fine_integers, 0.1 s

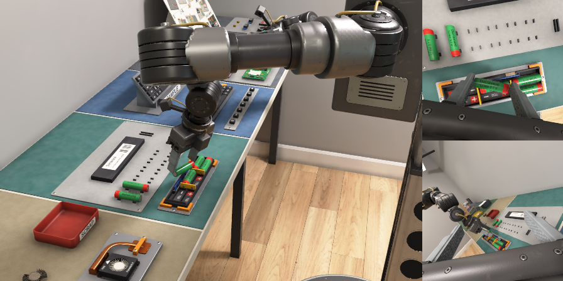R 441 -122 256, 52 85 -7, 77 -51 -39, 110. L 472 213 64, 31 -12 -94, -35 -94 0, 64. Camera 25 1271 745, 29 -83 -48, -94 -34 2
44053,-12154,25575,-17278,-5526,-12822,11000,47154,21303,6389,29912,-5380,5058,6394

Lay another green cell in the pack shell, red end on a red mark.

44037,-12200,25593,-17275,-5528,-12824,11000,45042,20840,6364,30818,-1350,5141,5408
